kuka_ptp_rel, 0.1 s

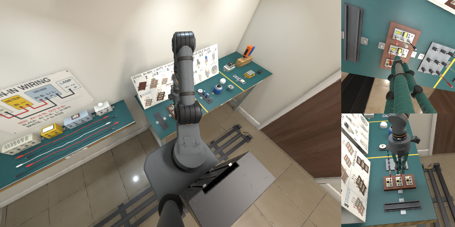R joints 31 -4 46 130 -1 4 -87, 442 -208 97, -1 0 -100, 86 -50 -1, 16. Torso joints 873. Camera -2 132 892, 45 -28 -85, -54 -84 0

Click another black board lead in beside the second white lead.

PTP_REL {A1 0.37, A2 -0.09, A3 -2.40, A4 -0.14, A5 -0.63, A6 2.95, A7 -1.13}
